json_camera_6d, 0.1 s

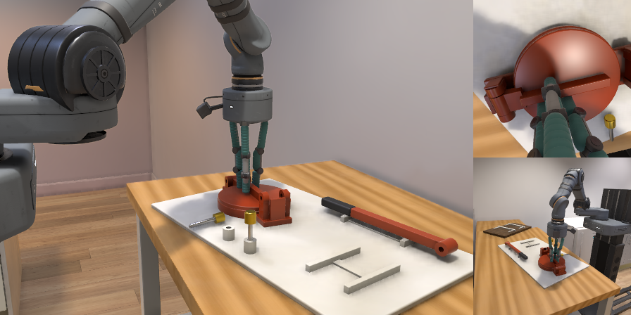R 23 55 995, 1 97 26, 78 16 -61, 22. Base. Camera 353, 0 -97 -25
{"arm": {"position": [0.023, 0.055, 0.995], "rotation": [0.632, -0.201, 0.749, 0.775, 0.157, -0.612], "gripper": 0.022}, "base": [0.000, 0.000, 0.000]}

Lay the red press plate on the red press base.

{"arm": {"position": [0.022, 0.055, 0.995], "rotation": [0.632, -0.200, 0.749, 0.775, 0.157, -0.612], "gripper": 0.039}, "base": [0.000, 0.000, 0.000]}
